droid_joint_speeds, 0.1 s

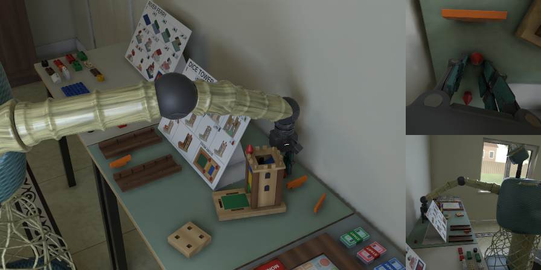R joints 102 18 37 56 -48 -59 -62, 976 -246 24, 0 0 -100, -99 14 0, 34. Torso joints 609. Base. Camera 217 -1400 1140, 31 75 -58, 92 -39 -2

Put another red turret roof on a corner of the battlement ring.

[0.00, 0.00, 0.00, -0.01, 0.00, -0.01, -0.01, 1.00, 0.000, 0.000, 0.000, 0.00]
